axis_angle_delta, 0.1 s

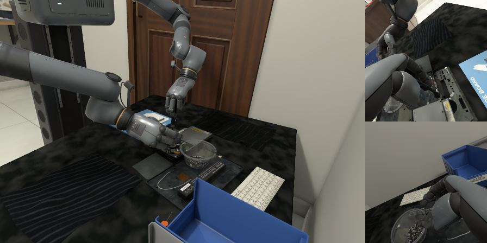R 546 -8 635, 30 81 -50, 94 -34 1, 9, tips 17 29 123, 25 64 125, 6 44 75, -13 40 67. L 418 151 622, -5 2 -100, -16 99 3, 8, tips 17 -34 123, 25 -58 124, 6 -59 124, -14 -43 56. Base. Camera 883 -468 960, -50 74 -44, 81 59 7

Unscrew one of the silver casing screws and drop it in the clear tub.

right position: 0.0 0.0 0.0; gripper: 0.8; thumb: 0.0 0.0 0.0; index: 0.0 0.0 0.0; middle: 0.0 -0.1 0.0; ring: 0.0 0.1 0.0
left position: -0.1 -0.1 0.0; rotation: -0.09 0.02 -1.00 27.1; gripper: 0.0; thumb: 0.5 -3.6 -1.8; index: -0.2 2.1 -1.0; middle: 0.0 1.8 -1.1; ring: 0.0 0.0 0.0
base: 0.0 0.0 0.0
